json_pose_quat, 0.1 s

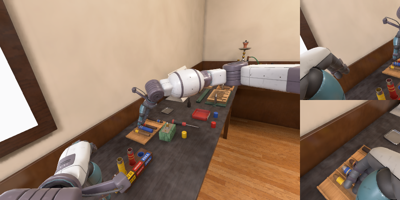R 857 -177 135, 23 42 -88, 46 -84 -29, 29, tips 21 33 153, 34 83 154, 9 83 154. L 647 228 265, 27 -37 -89, -86 32 -40, 119, tips 22 14 152, 30 -130 154, 6 -130 154. Base. Camera 327 346 592, 59 -70 -40, -79 -61 -10
{"right": {"position": [0.857, -0.177, 0.135], "rotation": [0.188, -0.945, -0.211, -0.164], "gripper": 0.029, "thumb": [0.021, 0.033, 0.153], "index": [0.034, 0.083, 0.154], "middle": [0.009, 0.083, 0.154]}, "left": {"position": [0.647, 0.228, 0.265], "rotation": [0.013, -0.531, 0.814, -0.237], "gripper": 0.119, "thumb": [0.022, 0.014, 0.152], "index": [0.030, -0.130, 0.154], "middle": [0.006, -0.130, 0.154]}, "base": [0.000, 0.000, 0.000]}

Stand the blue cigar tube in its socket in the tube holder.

{"right": {"position": [0.874, -0.196, 0.128], "rotation": [0.136, -0.970, -0.165, -0.115], "thumb": [0.022, 0.033, 0.153], "index": [0.034, 0.083, 0.155]}, "left": {"position": [0.647, 0.228, 0.264], "rotation": [0.013, -0.530, 0.814, -0.238]}}
